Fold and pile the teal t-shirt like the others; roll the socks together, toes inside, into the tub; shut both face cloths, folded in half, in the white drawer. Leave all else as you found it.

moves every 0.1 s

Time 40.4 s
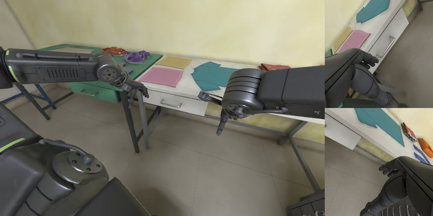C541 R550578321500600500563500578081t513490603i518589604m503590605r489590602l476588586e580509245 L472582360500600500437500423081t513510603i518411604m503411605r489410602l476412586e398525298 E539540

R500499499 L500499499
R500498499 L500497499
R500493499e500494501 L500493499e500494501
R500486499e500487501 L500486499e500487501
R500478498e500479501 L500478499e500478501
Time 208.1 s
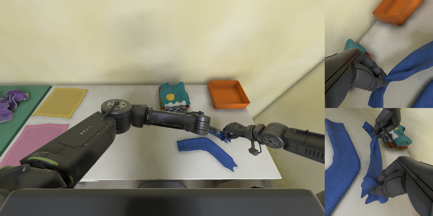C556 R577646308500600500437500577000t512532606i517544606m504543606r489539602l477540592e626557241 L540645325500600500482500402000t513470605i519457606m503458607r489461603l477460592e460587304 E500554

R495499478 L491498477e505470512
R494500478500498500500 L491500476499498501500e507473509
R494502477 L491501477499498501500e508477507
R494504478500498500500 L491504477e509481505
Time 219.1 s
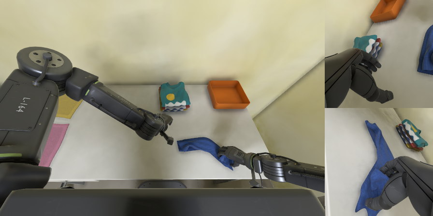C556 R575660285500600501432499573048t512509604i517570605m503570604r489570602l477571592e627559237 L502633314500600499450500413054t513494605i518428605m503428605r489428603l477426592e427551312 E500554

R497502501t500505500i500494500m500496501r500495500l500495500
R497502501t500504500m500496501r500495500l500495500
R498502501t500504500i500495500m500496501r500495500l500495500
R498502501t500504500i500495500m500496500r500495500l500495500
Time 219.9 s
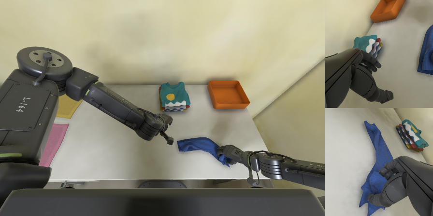C556 R573660286500600501432499573030t513518604i517561605m503560604r489558602l477559592e627559240 L502632314500600500450500413054t513494605i518428605m503428605r489428603l477426592e427551312 E500554

R497502501t500504500m500497501r500495500l500495500
R498502501t500504500i501497501m500497501r500495500l500495500
R498502501t500504500i501497501m500496501r500495500l500495500e499502504
R498502501t500504500i501497501r500495500l500495500e499503504
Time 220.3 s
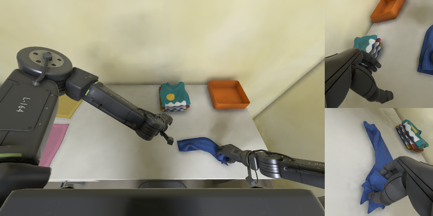C556 R572660287500600501432499573022t513522604i517557605m503556605r489552602l476553592e627559241 L502632314500600500450500413054t513494605i518428605m503428605r489428603l477426592e427551312 E500554

R497502501t500504500i500496500m500496500r500495500l500495500e499503504
R497502501t500504500i500496500m500496500r500495500l501495500e499503505
R497503501t500504500i500496500m500496500r500495500l501494500e498502504
Rt500505500m500497501r500495500l500494500
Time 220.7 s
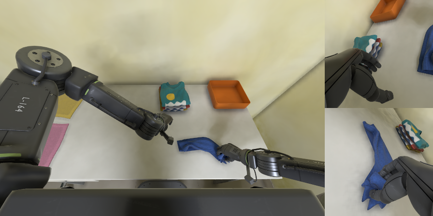C556 R572659288500600501432500573013t513526605i517551605m503551604r489547602l477547592e627560242 L502632314500600499450500413054t513494605i518428605m503428605r489428603l477426592e427550311 E500554

Rt500505500i500497501m500497501r500495500l500495500
R500502499t500505500i500497501m500497501r500495500l500495500
Rt500506500i500496501m500496501r500495500l500495500
Rt499506500i500495500m500496501r500495500
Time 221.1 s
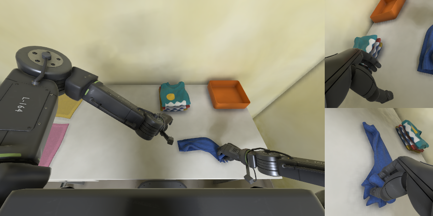C556 R571659288500600501432499573006t513529605i517548606m503547605r489541603l476541592e627560242 L502632314500600500450500413054t513494605i518428605m503428605r489428603l477426592e427551312 E500554

Rt499507499i501499499m500495500
Rt499508499m500494500
Rt500507498i500496499m500499499r500500499l501501500
Rt500512496i500494499m500498499
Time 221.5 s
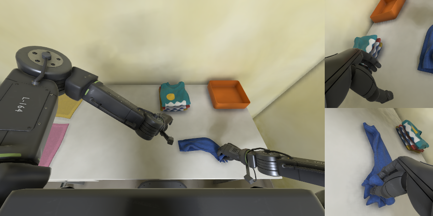C556 R571659288500600501432500573003t513530606i518547605m503545606r489539602l477540592e627560242 L502632314500600500450500413054t513494605i518428605m503428605r489428603l477426592e427550312 E500554

Rt501517494i499491498m501497498
Rt501518493i499491497
Rr500499500
hold
hold
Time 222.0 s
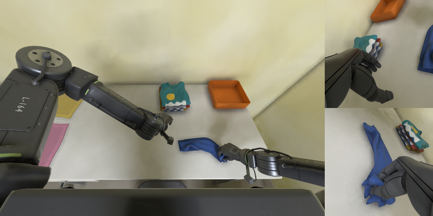C556 R571659288500600501432500573002t513531605i517546606m504545605r489539602l477541592e627560242 L502632314500600500450500413054t513494605i518428605m503428605r489428603l477426592e427550312 E500554

R501501501498501497500
R500499501494500494500
R499498501491500492500
R498496501489500491500
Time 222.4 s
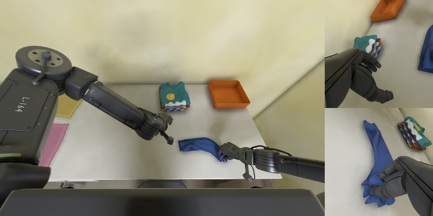C556 R571659289504600498432504574002t513531605i517545605m504545605r489539602l477541592e626560243 L502632314500600500450500413054t513494605i518428605m503428605r489428603l477426592e427550312 E500554

R497495500489500490500e497503512
R496494500488499489500e498503514
R496494501488499489500e497505516
R495494502487499488500e496506521
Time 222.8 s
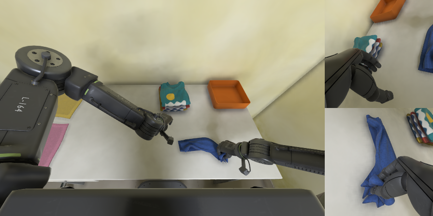C556 R571657289516597483434523571001t513531605i517546606m504545605r489539602l477541592e626560247 L502632314500600500450500413054t513494605i518428605m503428605r489428603l477426592e426550311 E500554

R495495502487500488500e493507527
R495496503486500487500e491508532
R495497503486500486500
R494498504485500486500
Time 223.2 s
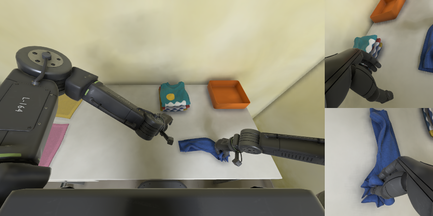C556 R570656289528591470438541567001t513532605i517546606m504545605r489539602l477541592e624563256 L502632314500600500450499413054t513494605i518428605m503428605r489428603l477426592e426551311 E500554

R494498504485500486500
R494499504485500486500
R494499504486500486500
R495500504487500487500
